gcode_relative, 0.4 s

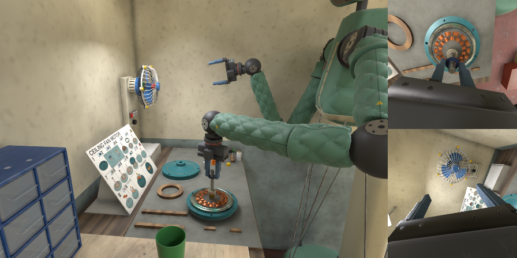R 701 1 1346, 98 11 -17, -10 -42 -90, 110. L 589 455 983, 0 0 -100, -97 26 0, 32. Base. Camera 401 1270 1403, 30 -92 -27, -95 -31 0

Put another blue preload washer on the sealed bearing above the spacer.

T2 G91 G1 X0.3 Y-1.0 Z-42.7 A0.0 B0.0 C0.0 S0.0
